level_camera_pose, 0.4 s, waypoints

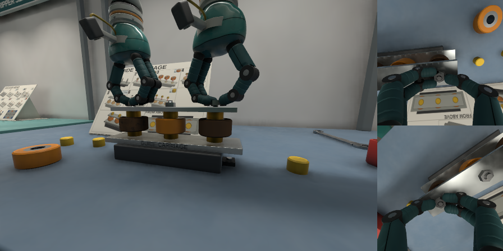R 47 0 237, 1 100 0, -68 1 73, 13, tips 0 -16 130, 12 12 130, -12 14 131. L -118 0 287, 1 100 1, -90 0 43, 12, tips 0 16 129, 12 -14 130, -12 -13 130. Base. Camera 102, 0 14 99, 100 0 0
R512500309501600500432501573013t500500500i500500500m500500500 L471500322501600501410500543012t500500500i500500500m500500500 B500500500

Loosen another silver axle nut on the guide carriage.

R512500309501600500515500599022t500496500i500507500m500504500 L471500322501600501478499597021t500504500i500496500m500494500
